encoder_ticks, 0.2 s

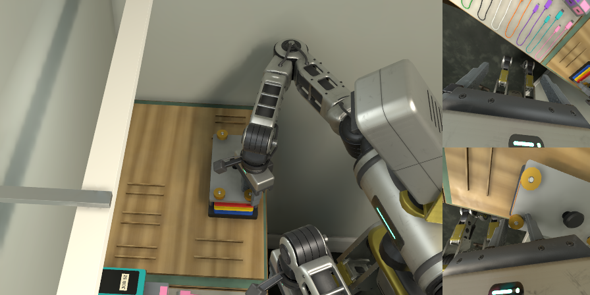R joints 64 83 -66 141 -94 91 -132, 274 -287 920, 0 -1 -100, 16 -99 1, 38. L joints 109 30 -82 112 -68 99 -95, 347 75 1076, 0 0 -100, 0 -100 0, 110. Torso joints 388. Base. Camera 655 486 2103, -23 -60 -76, -95 31 4
2771,2997,1299,3652,982,3086,544,38,3284,2391,1114,3322,1271,3180,964,110,388,0,0,2048

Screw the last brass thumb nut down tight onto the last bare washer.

2762,2997,1308,3651,983,3086,276,38,3284,2391,1114,3322,1271,3180,964,110,388,0,0,2048
